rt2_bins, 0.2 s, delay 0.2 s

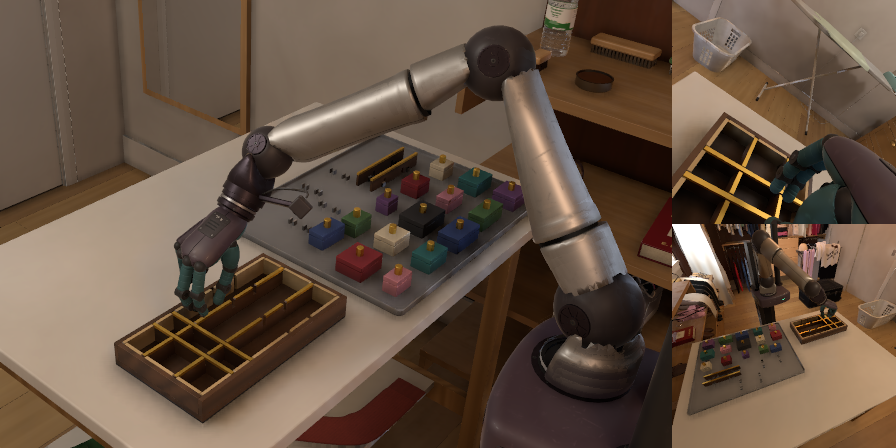R 574 173 97, 2 8 -100, 23 97 8, 20, tips 15 28 124, 24 64 126, 6 63 125, -10 41 59, -21 40 53. Base. Camera -55 990 880, 39 -75 -53, -87 -50 6

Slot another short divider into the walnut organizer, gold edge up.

0 131 85 128 128 130 101 197 128 128 128 128 128 128 128 128 128 128 128 129 129 128 129 128 128 128
